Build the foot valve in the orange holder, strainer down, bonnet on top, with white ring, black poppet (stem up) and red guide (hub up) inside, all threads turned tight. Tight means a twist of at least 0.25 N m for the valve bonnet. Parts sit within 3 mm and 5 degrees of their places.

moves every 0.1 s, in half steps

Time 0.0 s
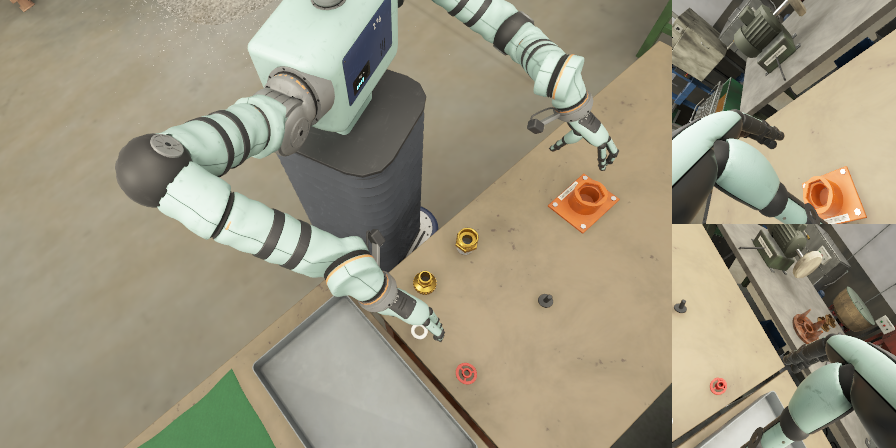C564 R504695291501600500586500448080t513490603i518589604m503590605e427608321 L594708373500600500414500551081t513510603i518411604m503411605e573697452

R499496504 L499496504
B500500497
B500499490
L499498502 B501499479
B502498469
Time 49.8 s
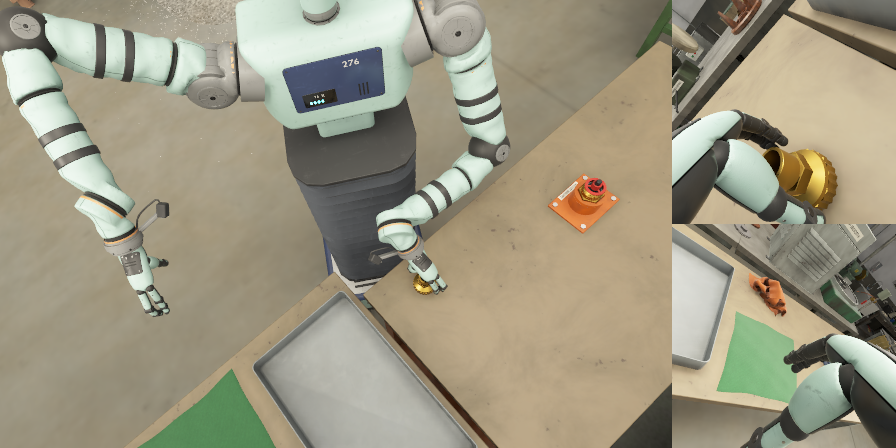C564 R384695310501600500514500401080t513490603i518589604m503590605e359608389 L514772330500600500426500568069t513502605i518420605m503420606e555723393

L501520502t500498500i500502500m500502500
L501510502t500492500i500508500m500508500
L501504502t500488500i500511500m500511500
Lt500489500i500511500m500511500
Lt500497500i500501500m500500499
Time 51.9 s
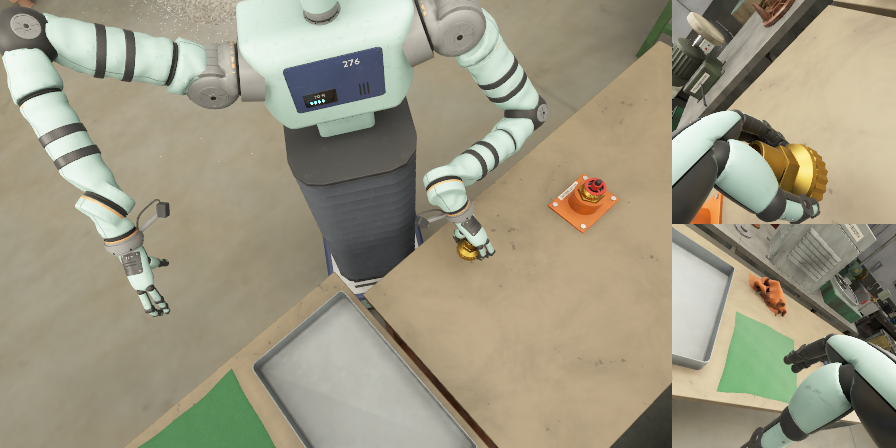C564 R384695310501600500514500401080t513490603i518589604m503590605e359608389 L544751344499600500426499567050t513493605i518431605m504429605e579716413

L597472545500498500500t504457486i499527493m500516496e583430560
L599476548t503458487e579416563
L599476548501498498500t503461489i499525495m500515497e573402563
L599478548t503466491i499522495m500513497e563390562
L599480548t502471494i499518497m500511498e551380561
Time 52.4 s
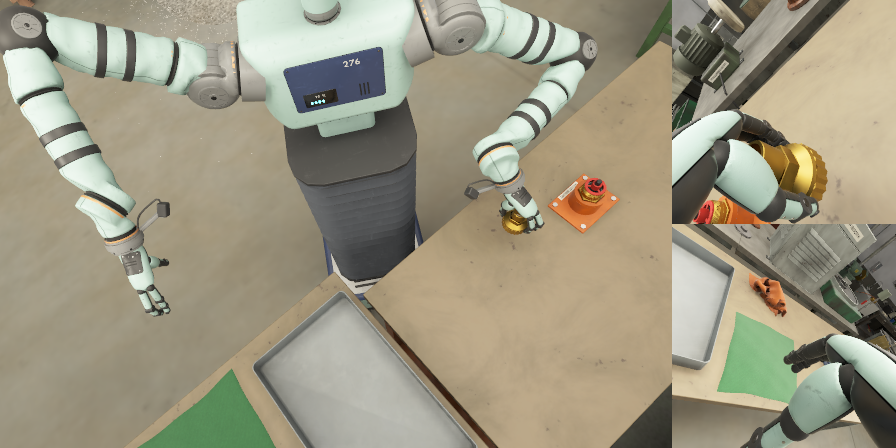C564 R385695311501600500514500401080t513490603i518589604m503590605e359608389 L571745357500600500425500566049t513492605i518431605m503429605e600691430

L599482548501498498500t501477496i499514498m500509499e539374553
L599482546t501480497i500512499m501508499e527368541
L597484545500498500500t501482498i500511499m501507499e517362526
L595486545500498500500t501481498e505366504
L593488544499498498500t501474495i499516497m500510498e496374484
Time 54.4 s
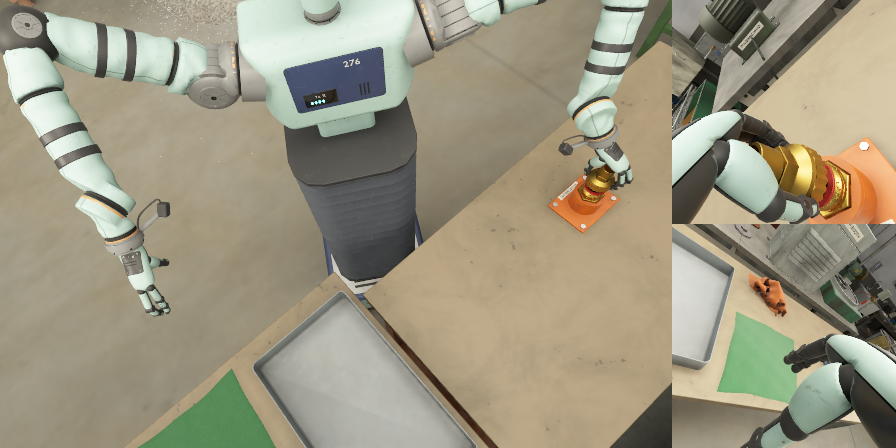C564 R385695311501600500514500401080t513490603i518589604m503590605e359608389 L621749380500600500423500564049t512492604i518431605m503429605e606645438

L496526499t503462490m501515497
L496520499t503464491i499523495m501514497
L498510499t502468493i499520497m501512498
L498504499t502473495i499516497m500510498
L498500499t501477496i500514498m500509498
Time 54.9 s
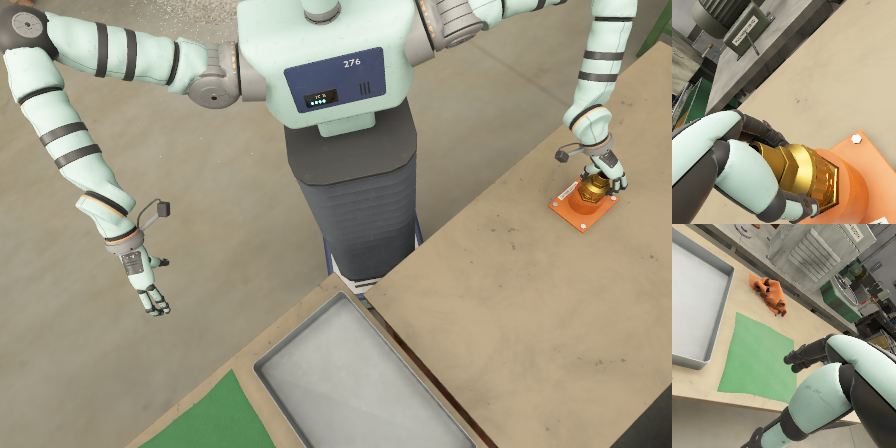C564 R385695311500600500514500401080t513490603i518589604m503590605e359608389 L621755380500600500423500564050t512492605i518431605m503429606e606654442

L498498501t501480498i500512499m500508499
hold
Lt501477496i500515498m501509498
Lt502470494i499519497m501512498
Lt502463490i499524495m501515497
L498496501500518500500t502467493i499522496m500513498
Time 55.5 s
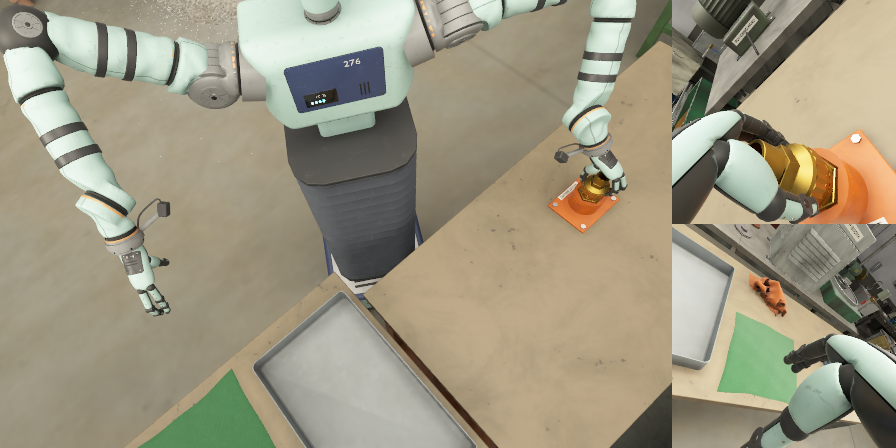C564 R385695311500600500514500401080t513490603i518589604m503590605e359608389 L621755380500600500424500565049t512492605i518430605m503429605e606654442

L498496501500544500500t501472495i500519497m500512498
L498496499500570500500t501477496i500516497m500510498
L498496499500590500500t501481498i500512499m501508499
L498496501500600500500t501486498i499508499m501506499
L499496504500602500500t501489500i500506500m500505500
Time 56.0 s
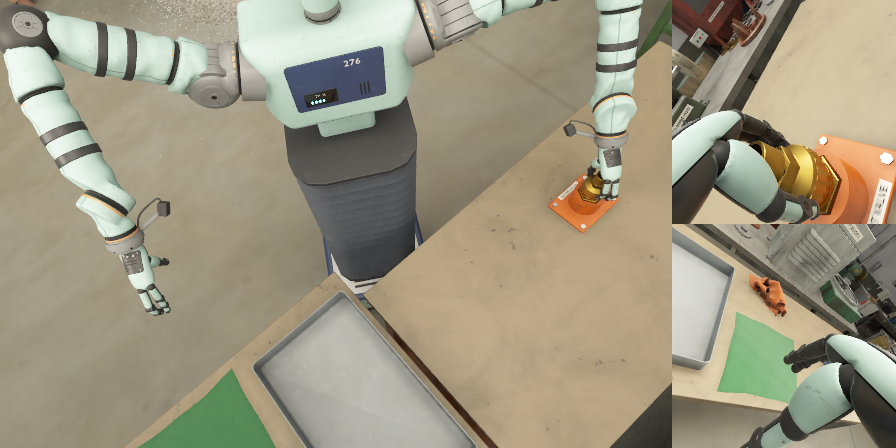C564 R385695311501600500514500401080t513490603i518589604m503590605e359608389 L621755380501600500492500600051t512493604i518431605m503429605e605653445

L499496504502602501500t501488499
L499496502502602501500t501484498i500510499m500507499
L499496502499600502500t501476496i499515498m501510498
L499496502499600502500t501469494i499520497m501512498
L499496502502602501500t501471495i500519497
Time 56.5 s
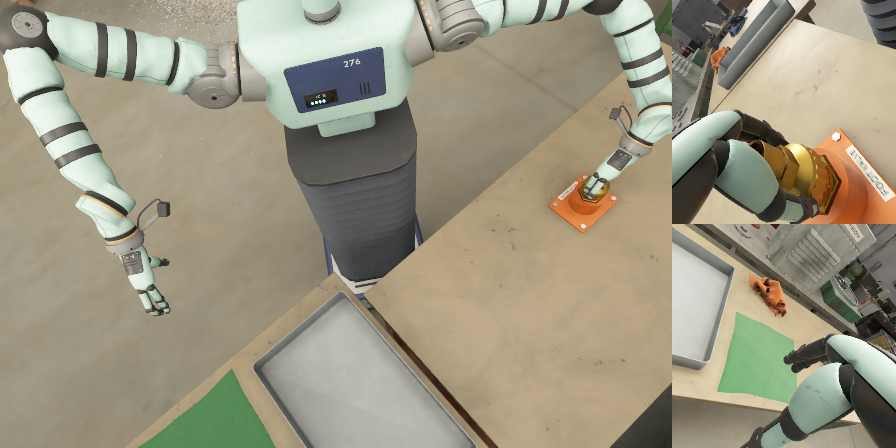C564 R385695311500600500514500401080t513490603i518589604m503590605e359608389 L621755381500600499578500563050t512492604i518431605m503429606e606665440

L498496499502602501500t501473495i500518497m500511498
L500496500502602501500t502475496i500516498m500510498
L500496500501602498500t502478497i499513498m500509499
L498496499501602498500t502481498i499512499m501508499
L498496499502602501500t501482498i500511499m501507499
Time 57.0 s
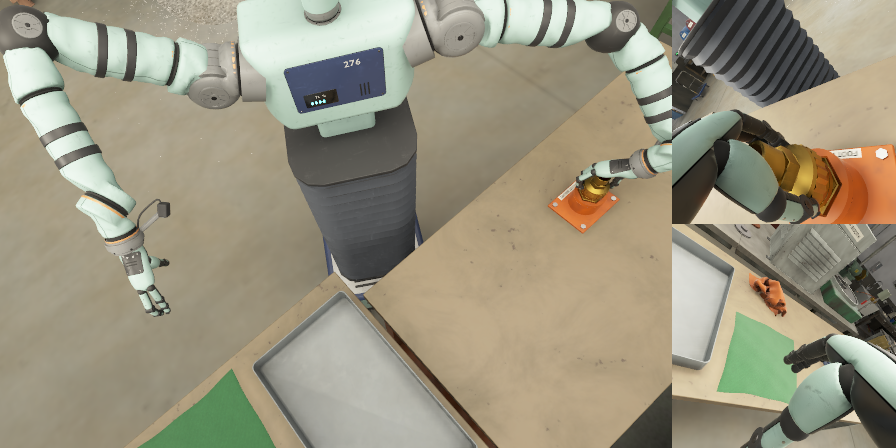C564 R385695310500600500514500401080t513490603i518589604m503590605e359608389 L621755381500600500596500471050t513493605i517431605m503429606e607671421

L499496498502602501500t500483498i500510499
L499496498501602498500t500479498i500512499m500507499
L498496499501590498500t500476497i499514498m500509499
L498496499500572500500t500478497i500513498m500508499
L498496499500546500500t500490500i500506500m500503500
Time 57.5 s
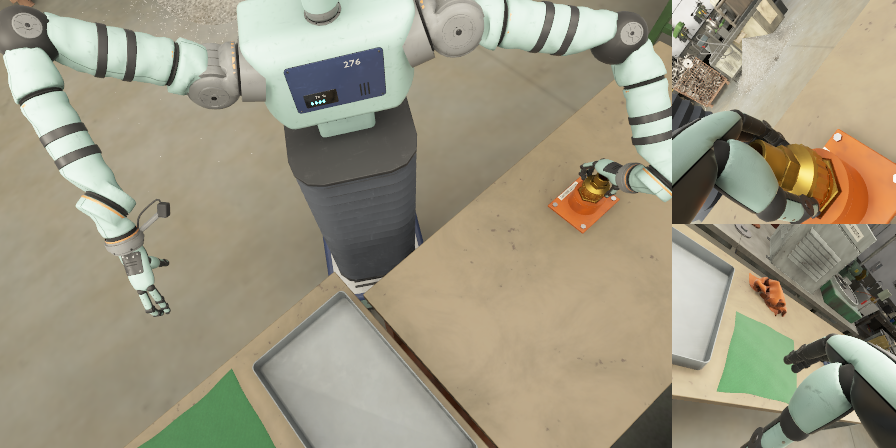C564 R385695310500600500514500401080t513490603i518589604m503590605e359608389 L622755381500600500545500411050t513493605i518431605m503429606e607669412

Lt500501500i500499500m501500500
L496496499500486500500t500501500i500499500m500499500
L496496501500456500500t500502500i500498500m500498500
L498498501498426499500t500502500i500498500m500498500
L498498501498406499500t500503500i500496500m500496500
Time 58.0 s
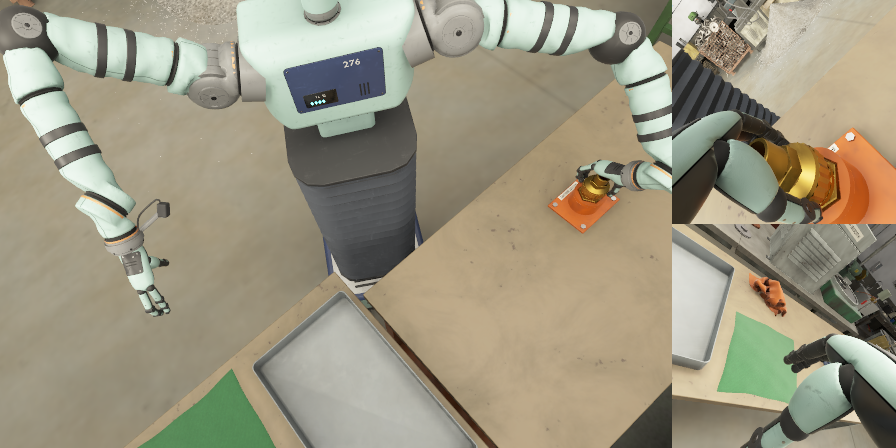C564 R384695310501600500514500401080t513490603i518589604m503590605e359608389 L621755380501600500575500434057t513497605i518427606m503427606e607670413

L497498503500396500500t500503500i500495500
L497498503500392500500t500502500
L497496503498392499500
L499496502498392499500t500499500e498490577
L498496501498392499500
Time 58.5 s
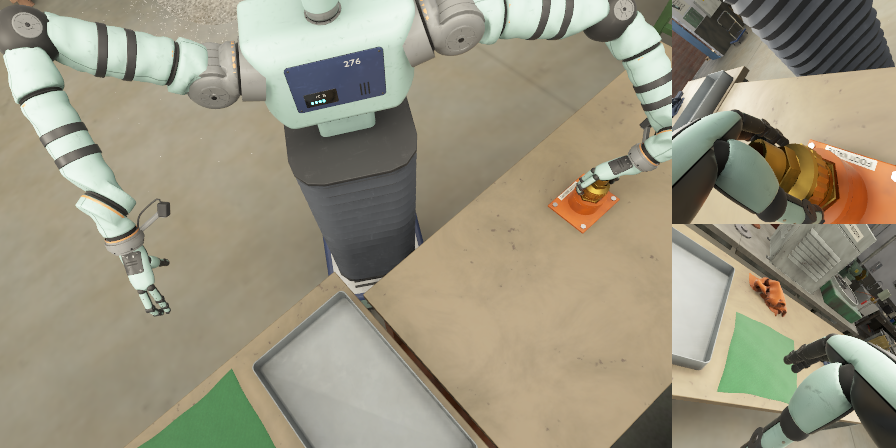C564 R385695311501600500514500401080t513490603i518589604m503590605e359608389 L621756381501600501596499529062t513499605i518423606m503424606e607670428

L498496501496392499500
L498494499496392499500
L498496499498392501500
L499496498498392501500
L499496498498392499500
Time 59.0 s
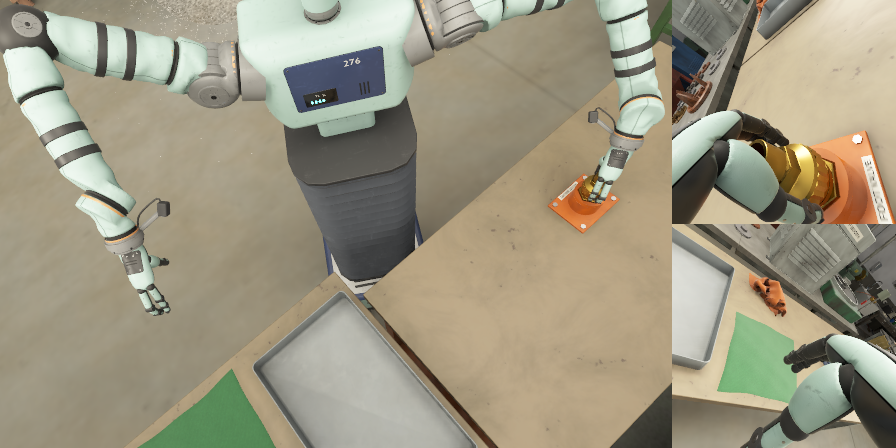C564 R385695311501600500514500401080t513490603i518589604m503590605e359608389 L621755380500600501535499594062t513498605i518423606m503424606e606660445

L497498497499392498500
L497498497498392499500
L498498499498404499500
L499498502499424498500m500501500
L499498502501454498500t500495500i500504500m500505500
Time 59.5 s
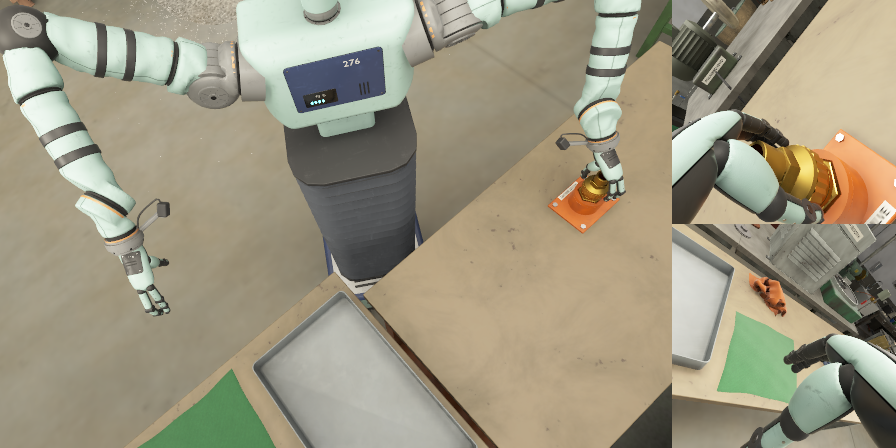C564 R384695311500600500514500401080t513490603i518589604m503590605e359608389 L621755380500600500444500583062t513498605i518423606m503424606e606651442

L499500504501482498500
Li500504500m500505500
L498498501500500500500t500501500i500504500m500501500
Li500504500m500500499
Lt500498500i500501500m500501499
Lt501479498i499511499m500507498
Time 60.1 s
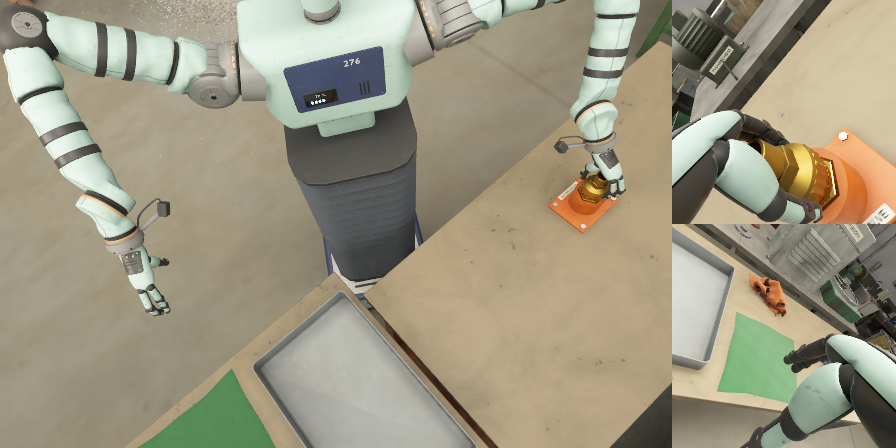C564 R385695311500600500514500401080t513490603i518589604m503590605e359608389 L621756380500600500440500580056t513496605i518429606m503427605e606652442

L498496501500518500500t502463493i499522497m500513498
L498496501500546500500t504457487i499528494m501516497
L498496499500572500500t503460488i499526494
L498496499500594500500i499526494m501516497
L499496502500604500500t503464491i499523496m501514498
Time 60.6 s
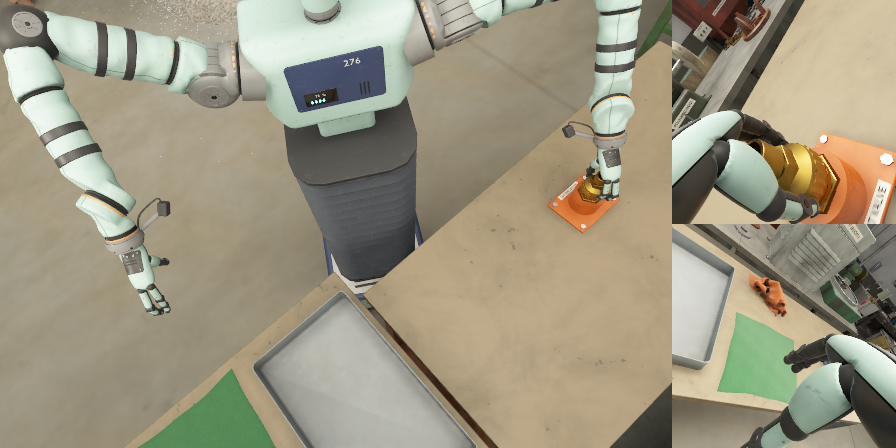C564 R385695311501600500514500401080t513490603i518589604m503590605e359608389 L621756380500600500488500599050t512492605i517431605m502429605e605655446

L499496502500606500500t502471494i500518497m501511498
L499498502500608500500t501479497i500513499m501509499
L500498500500608500500t501485498i500509499m501507499
L500498500500606500500t501489499i499506499m501505499
L500498500502606501500t500492500i500505500m501504500
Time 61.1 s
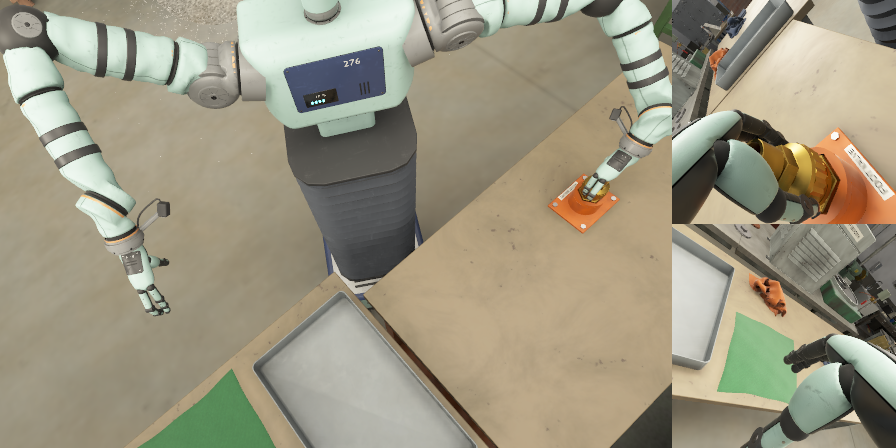C564 R385695311501600500514500401080t513490603i518589604m503590605e359608389 L621756381500600499572500569051t513493604i518430605m502429605e607667438

L500498500502608499500t500490500i500506500m501505500
L500496500501608498500t500484499i500510500m501507500
L500496500500608500500t501474496i499516498m501510498
L501498498502606501500t503463491i499522495m501514497
L501498498502606499500t503464492i499521496m501513497
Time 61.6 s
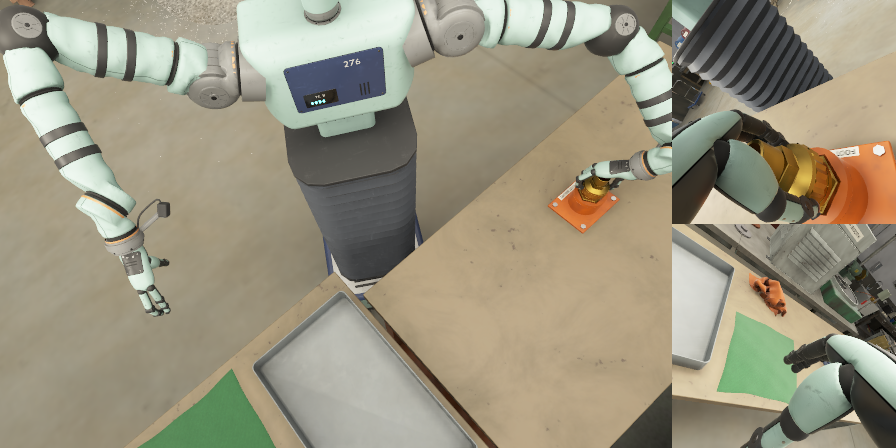C564 R385695310500600500514500401080t513490603i518589604m503590605e359608389 L621756381499600500594500466050t513493604i518431605m503430605e607672418

L501496498501608498500t502466493i499520497m501512498
L501496498501596498500t501470494i499518497m501511498
L498498499500576500500t501476496i499514498m501509498
L498498499500548500500t500489499i500507499m501504499
Lt499500500i500501500m500501500
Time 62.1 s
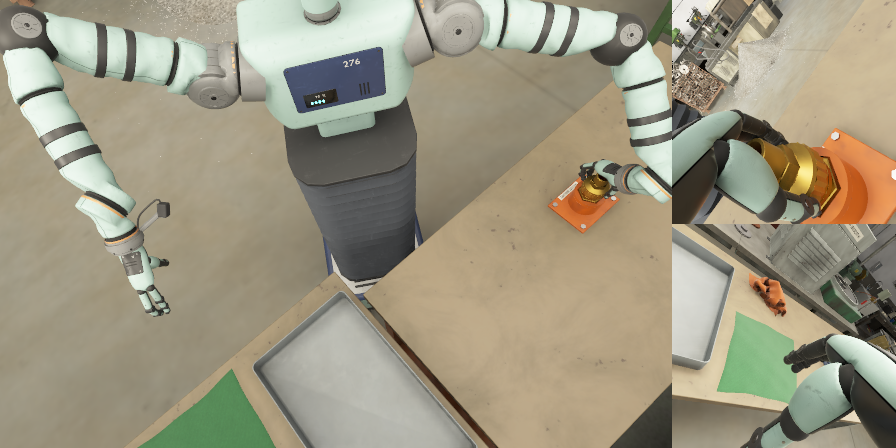C564 R384695310500600500514500401080t513490603i518589604m503590605e359608389 L622756381500600500543500410051t514493605i518430605m502429605e607669411

L498496499500486500500t499501500i500499500m500499500
L498496501500456500500t499501500i500499500m500499500
L498498501498428499500t500501500i500498500m500498500
L499498502498406499500t501503500i500497500m500496500
L499496504500394500500t501505500i499495500m500495500
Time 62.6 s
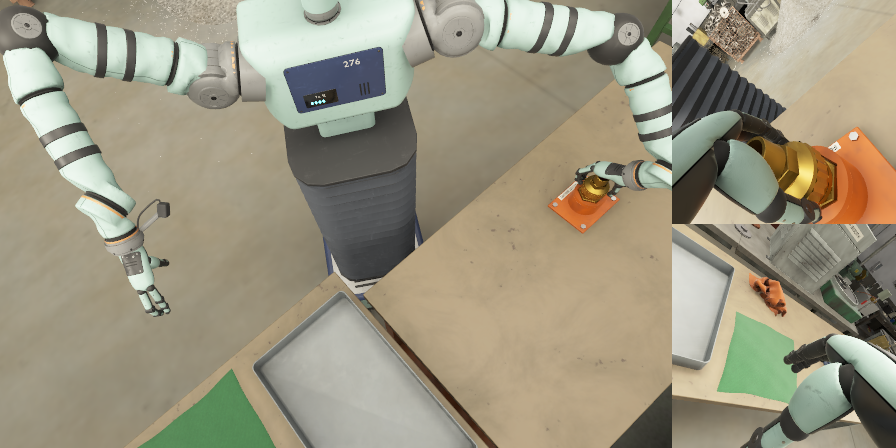C564 R385695310501600500514500401080t513490603i518589604m503590605e359608389 L621756380500600500581500441057t513497604i519426605m502426605e607672414

L497496503500392500500t500503500i499495500m501497500e503512555
L497496503498394499500t500501500i499498500
L497496503498394499500t500499500
L498496501498392499500i500501500
L498496501498392499500t500499500
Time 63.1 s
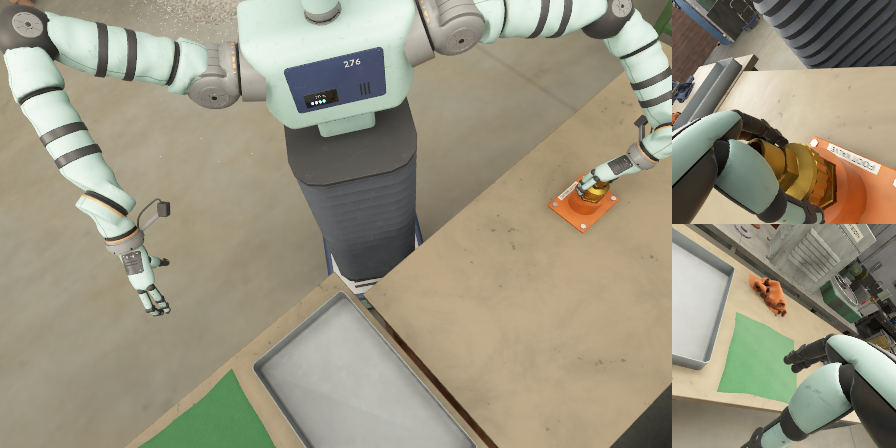C564 R385695311501600500514500401080t513490603i518589604m503590605e359608389 L621756381500600501592499539063t513499604i517423605m503423605e607670432

L498496499498392499500
L498496499496392499500
L498496499496392499500
L498496499498394499500
L497496497498394499500
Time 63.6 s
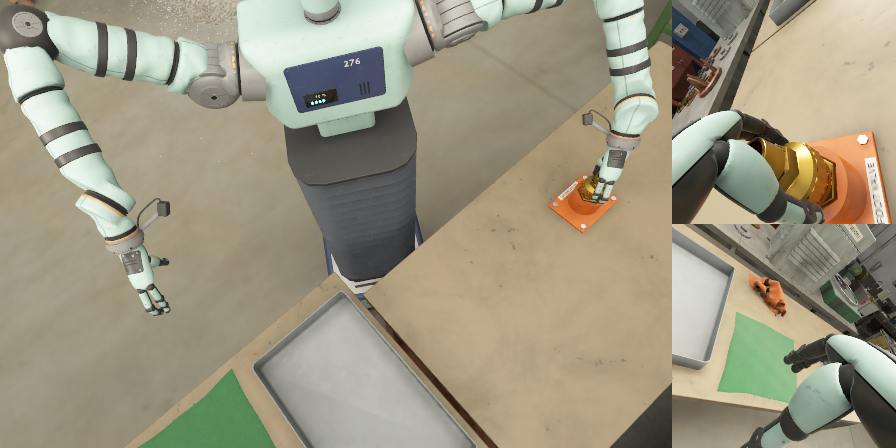C564 R384695311501600500514500401080t513490603i518589604m503590605e359608389 L621756380500600501515499599063t513499604i518423605m503423605e605659446

L495498494498394499500
L496498499498406499500
L499498502499426498500t500498500m500501500
L499498504501454498500t500495500i500504500m500505500
L497498503502482499500t500495500e503496484
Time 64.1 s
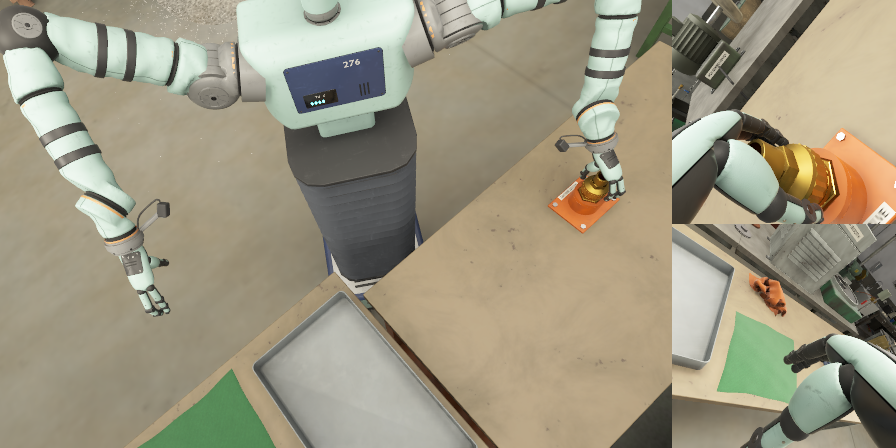C564 R384695310500600500514500401080t513490603i518589604m503590605e359608389 L621756380500600500442500581060t513497604i518424605m503425605e606652441

Lt500495500i500504500m500505500
Lt499500500i500505500m500502500
L500496500500500500500m500499500
Lt500487500i500507500m500504500
L498496501t502469495i500516498m500510498
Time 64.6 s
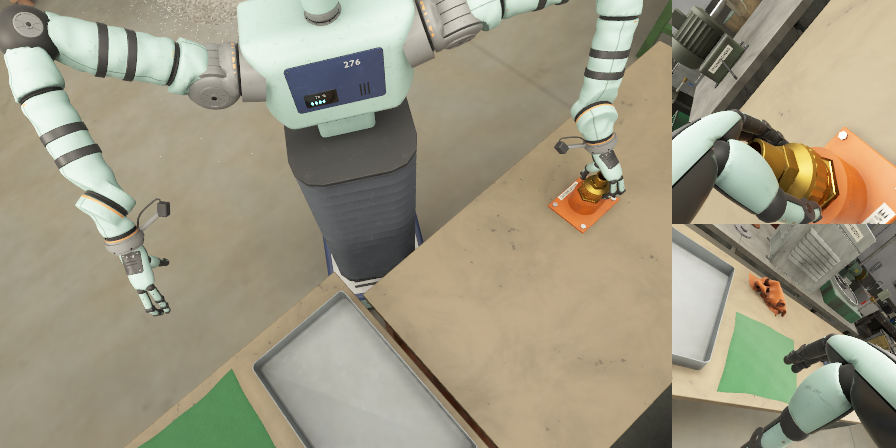C564 R385695311500600500514500401080t513490603i518589604m503590605e359608389 L621756380500600500440500580054t513495604i518429605m503428605e607651439

Lt504456487i499526495m500515497
L500496500500508500500t504457487m500515497
L500496500500532500500i499528494m501517497
L499496498498560499500t501464490i499524495m501514497
L499498498498586499500t500471494i499519497m501511498
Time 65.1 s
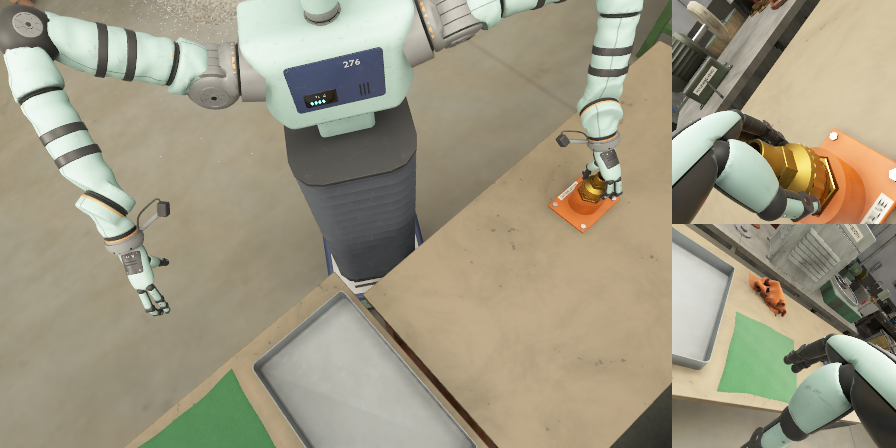C564 R384695311501600500514500401080t513490603i518589604m503590605e359608389 L621756380500600500461500592049t514492605i518431605m503429605e606651442

L499498502500600500500t499479497i499512499m501508499
L501498504501606498500t500484498i500507499m501505499
L501498502500608500500t499488499i500505500m501504500
L502498501500608500500t499491500i500504500
L500498500500608500500
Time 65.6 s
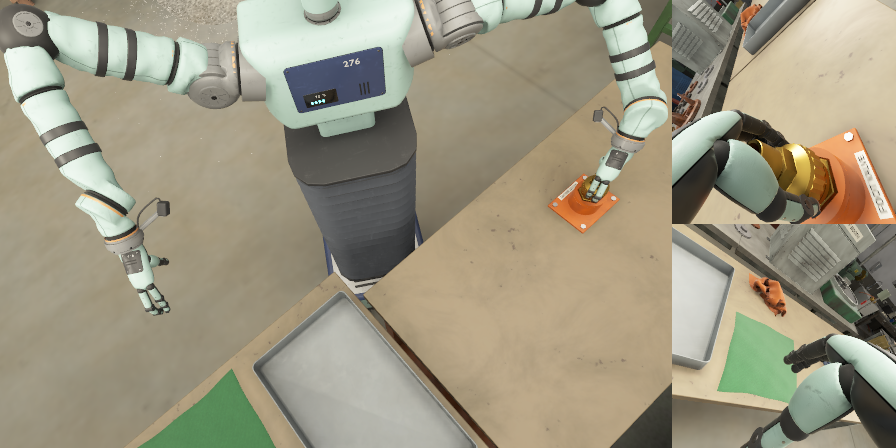C564 R384695311501600500514500401080t513490603i518589604m503590605e359608389 L621756381500600500556500583052t513493605i518430605m503429605e605667445

L500498500500608500500t500484498i500508499m501506499
L501498498502608501500t501474496i499514498m501509498
L501498498502608501500t502462490i499522496m501513497
L501496498502608501500t501463491i499521496
L499496498502608501500t501467493i499519497m501512498
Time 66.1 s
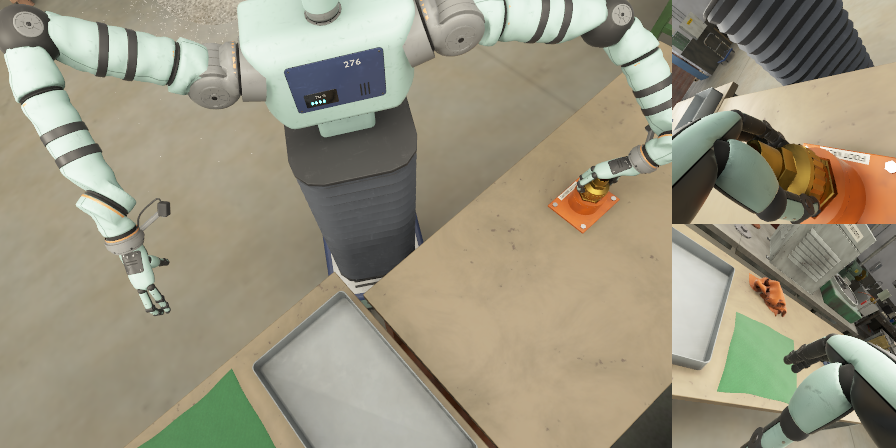C564 R385695311500600500514500401080t513490603i518589604m503590605e360608389 L621756381500600500600500495049t514492605i518431605m503429605e607673424

L499498498501608498500t500471494i499516497m501510498
L497496497501608498500t499476496i499512499m501508499
L497496497502602501500t498482498i499508499m500506499
L497496497502586501500t498487499i499505500m500505500
L496496499500564500500t498492500i499504500m500503500
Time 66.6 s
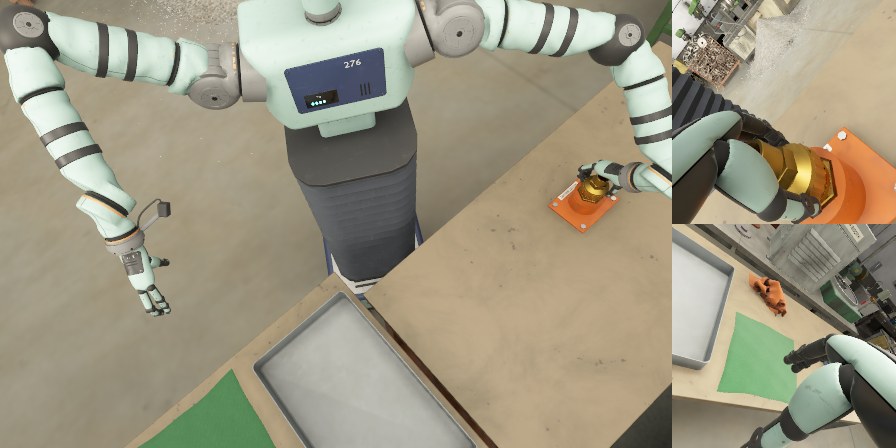C564 R385695311500600500514500401080t513490603i518589604m503590605e360608389 L622756381500600500555500416051t514493605i518430605m503429605e607671412

L494496500500534500500t500498500i500502500m500501500
L494496500500502500500t500501500i500501500m501500500
L496498501500470500500i500499500m500499500
L496498501500442500500t499501500i500498500m500498500
L496496501500416500500t500502500i500498500m500497500
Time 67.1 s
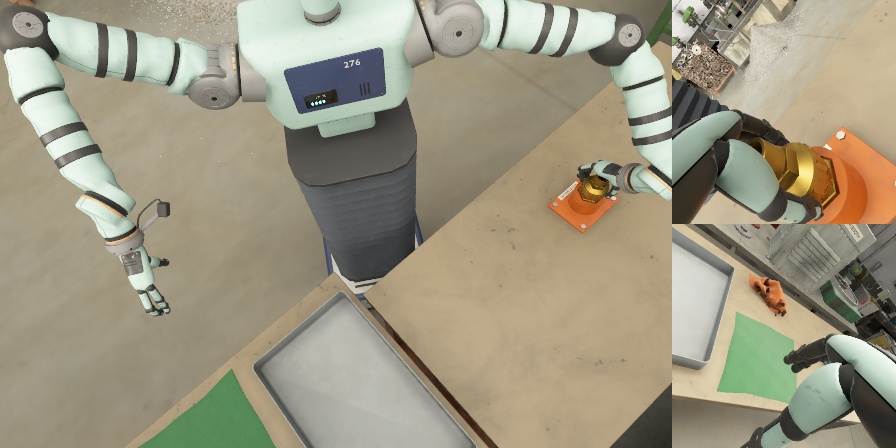C564 R385695311500600500514500401080t513490603i518589604m503590605e359608389 L621756381500600500556500417054t514495605i519428605m504428605e607671413

L498496501500398500500t500506500i500494500m500494500
L499498502498394499500t499504500i499495500m500496500
L499498504498392499500t499502500i499497500
L499496504498392499500t499499500e499498575
L498494501498392499500
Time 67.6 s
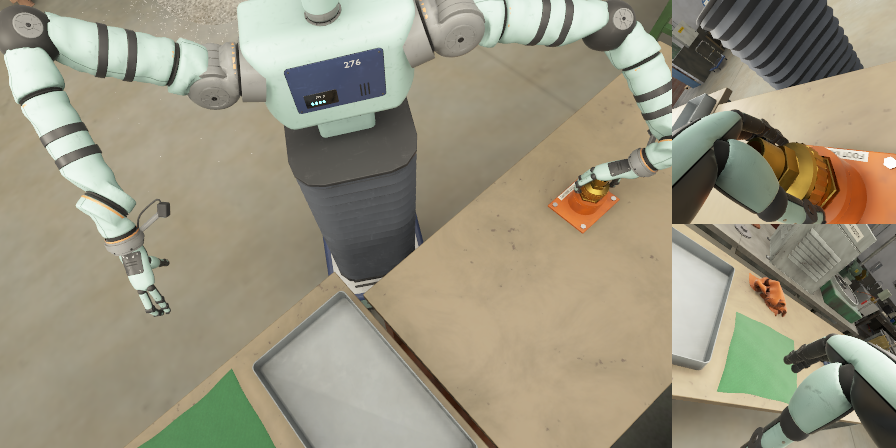C564 R385695311501600500514500401080t513490603i518589604m503590605e359608389 L621757381501600501600499510064t513500605i518423605m504423606e607673426

L498496501498392499500
L498496501498392499500
L498496499496392499500
L498496499496392499500
L498496499498392499500
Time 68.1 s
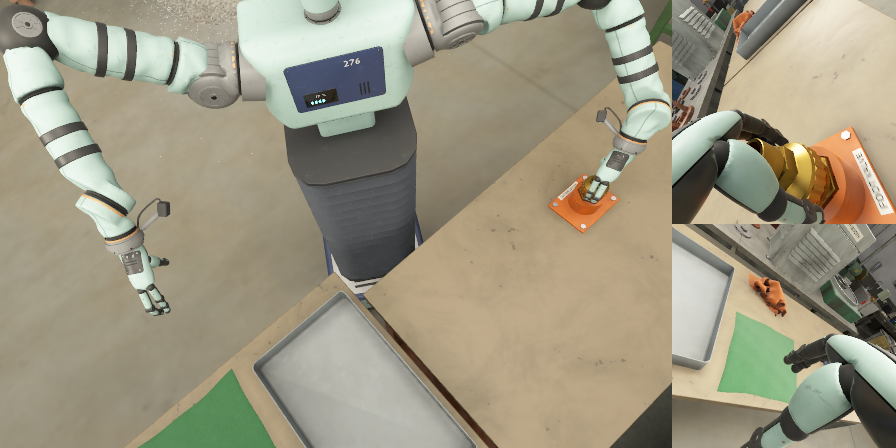C564 R385695311501600500514500401080t513490603i518589604m503590605e359608389 L621756380500600501543499590063t513499605i518423605m504423606e605664446

L499496498498392499500
L495498494496392499500
L495498496496398499500
L500496500499416498500
L503496503502438499500t500497500i500503500m500504500
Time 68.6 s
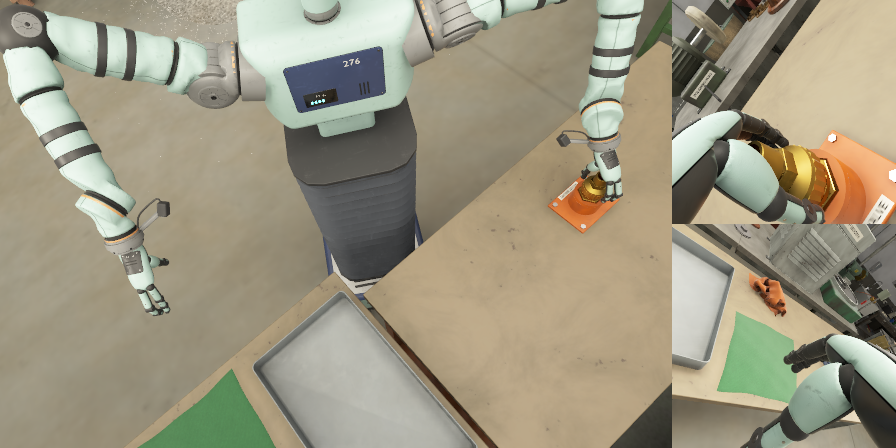C564 R384695311500600500514500401080t513490603i518589604m503590605e359608389 L621756380500600499451501587063t513499605i518423605m504423605e607651440

L499496504502468499500t500496500i500504500m500505500
L498496506501490498500t499496500i500504500m500505500
Lt499496500i500504500m500505500
Lt500496500i500499500m500504500
Lt500496500m500500499
Lt500499500i500501500m500501500
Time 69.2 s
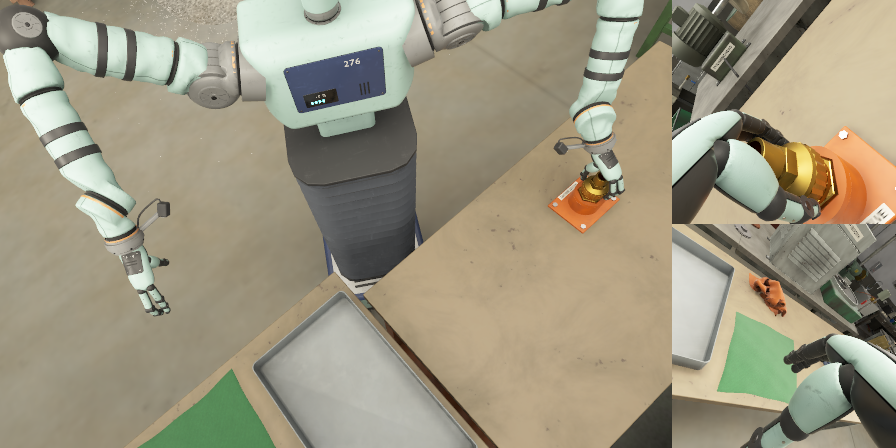C564 R385695311501600500514500401080t513490603i518589604m503590605e359608389 L621756380500600500439500579054t513493605i518425605m504428605e607650438

Lt501482498i500513499m500507498
Lt502466493i499524497m500514498
L498496499t503458487i499529494m500517496
L496496499t503461489i499526496m500516497
L498496499t503463489i499525495
Lt503469493i499521497m501513498
Lt502477495i499516498m501511498
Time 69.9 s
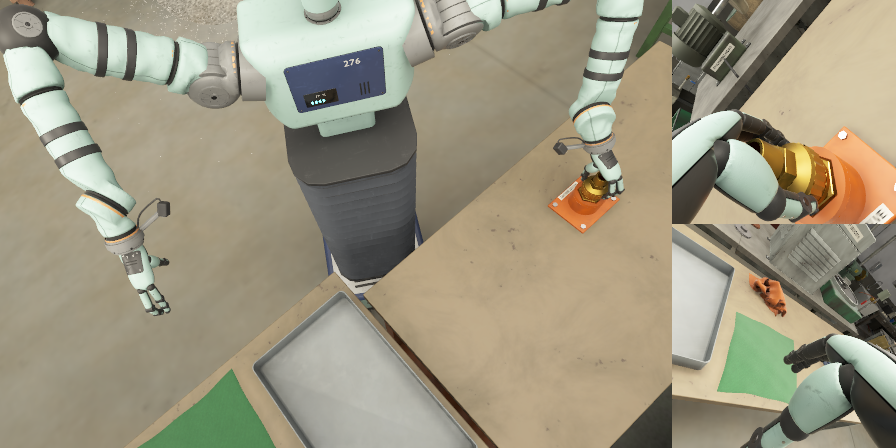C564 R385695311500600500514500401080t513490603i518589604m503590605e359608389 L621756380500600500439500579049t513491605i519429605m503429605e607651438

L498496499500502500500t501484498i499511499m501508499
L498496499500520500500t501490499i499507500m501506500
L498496499500546500500t500493500i499505500m501505500
L494496498500574500500t500493500i499503500
L496498501500594500500t500489499i499505500m501505499
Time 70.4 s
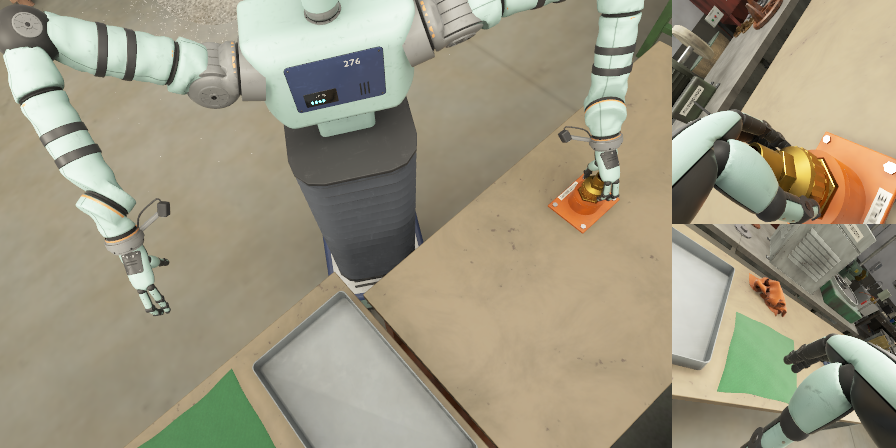C564 R385695311501600500514500401080t513490603i518589604m503590605e359608389 L620756379500600500478500597051t512494605i517431605m503430606e606652442

L502498507502604501500t501480498i500507500m501507499
L504498507502606501500t502470495i500515498m501510498
L503498503500608500500t500471494i500517497m501512497
L502498499499608502500t499475495i499517497
L502498499499608502500t498478496i499514498
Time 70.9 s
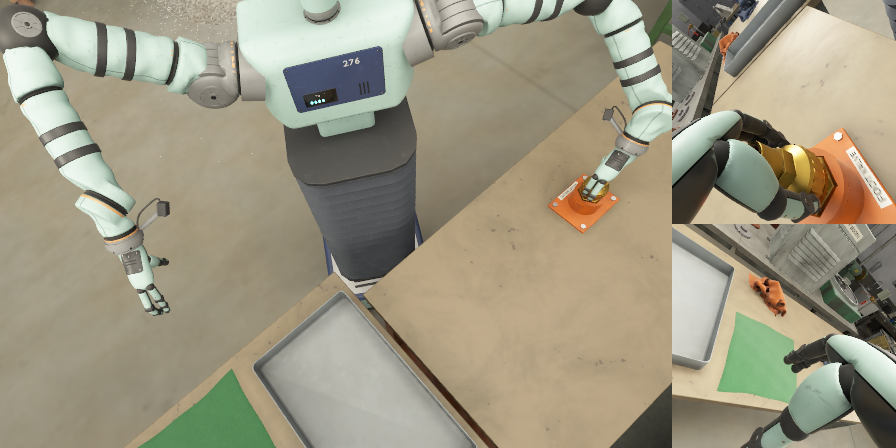C564 R384695311501600500514500401080t513490603i518589604m503590605e359608389 L620756381500600500571500570048t514491605i518431605m504429605e605669444

L503498497500608500500t498480497i499511499m500510499
L503498497500608500500t498484498i499509499m500508499
L503498497500608500500t497487498i499507499m501507499
L502498494500608500500t497489499i499505499
L500496494501608498500t497489499
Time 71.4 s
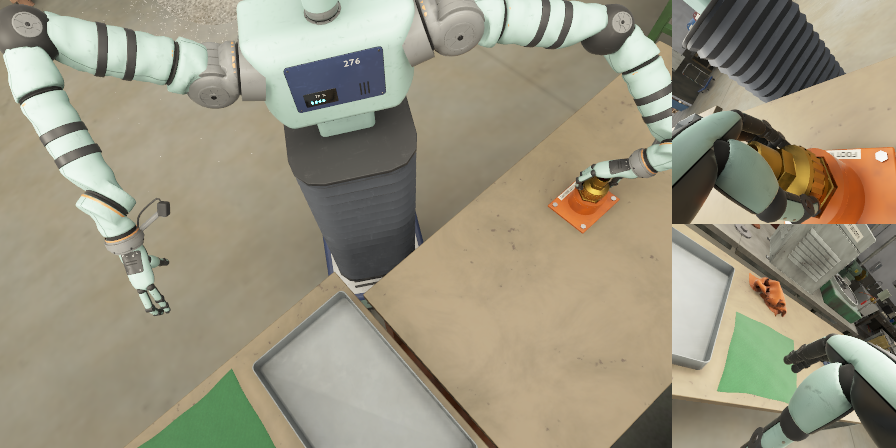C564 R385695311500600500514500401080t513490603i518589604m503590605e359608389 L622757381500600500597500475050t514493604i518431605m504429605e607674422

L500496494501608498500t497487499i499506500
L500496494500608500500t498484499i499508500m500508499
L498496493500596500500t498482498i499510499m500509499
L496496493500576500500t498483498m500508499
L495496494500548500500t499493500i500504500m500504500
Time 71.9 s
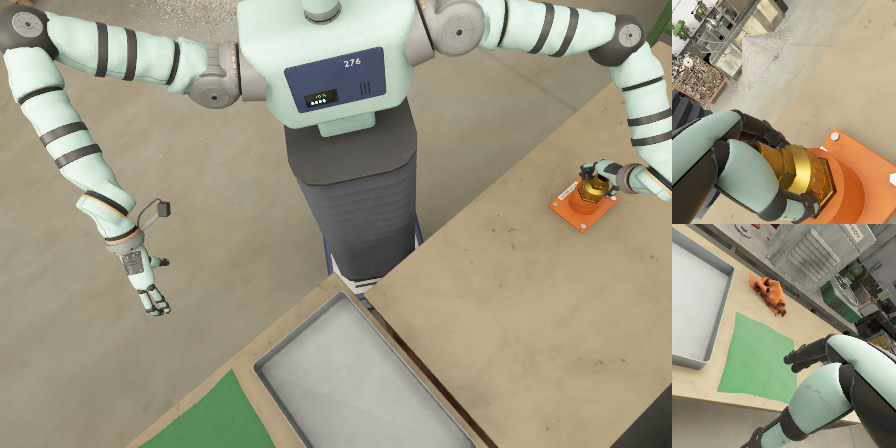C564 R385695311500600500514500401080t513490603i518589604m503590605e359608389 L622757381500600500546500411050t514492604i518431605m504429606e607671412

L495496496500520500500t500501500i500499500m501500500
L495496496500486500500t499502500i500499500m500499500
L495498496500456500500t499502500i500498500m500498500
L496498499498430499500t499502500i499498500m500498500
L496498501498406499500t500504500i499497500m500496500
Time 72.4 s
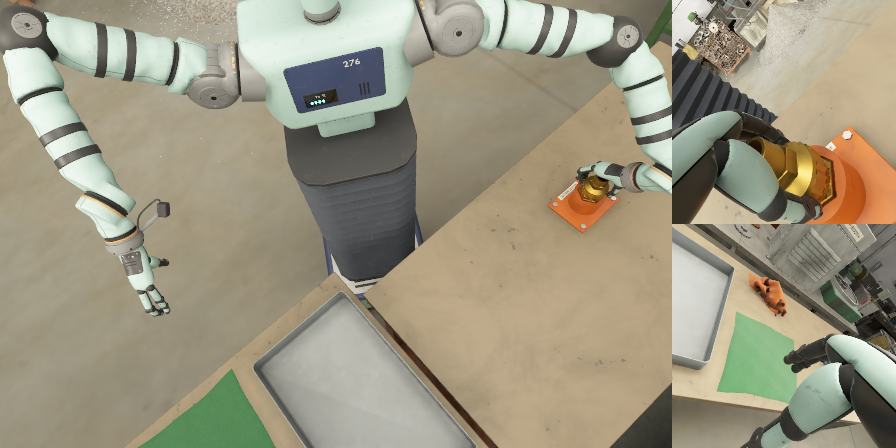C564 R384695311501600500514500401080t513490603i518589604m503590605e359608389 L622757380501600501568500427055t514495605i519427605m504426606e607672413

L497496503498396499500t499504500i499496500
L497496503498394499500e501512559
L497498503498394501500i500498500
L497498503498394501500
L497496503498394499500
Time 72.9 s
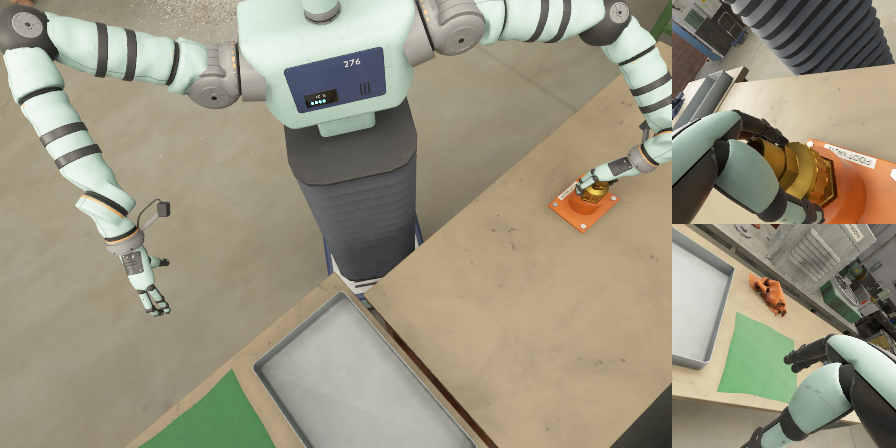C564 R385695311501600500514500401080t513490603i518589604m503590605e359608389 L621757381500600501596500528063t513498605i518423605m504423606e607674429

L498496501498394499500
L496496499498394499500
L496496499498394499500e486472577
Re495504503 L496496501498394499500
L496496499496392499500
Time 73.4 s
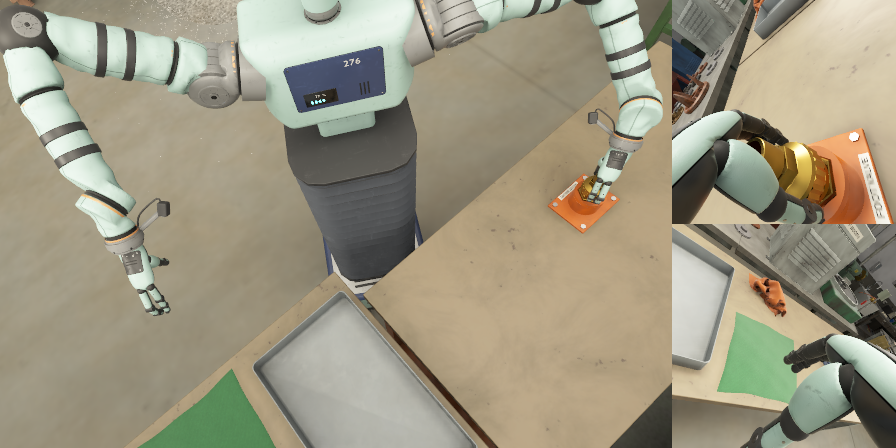C564 R385695311501600500514500401080t513490603i518589604m503590605e359608389 L621757381500600502526499596063t513498605i518423605m504423606e604666449

L495498494496394499500
L492498491498396499500
L495496496498408499500
L505494504501424498500t499499500i500501500m499501500
L503498505503452497500t499495500i500505500m499505500
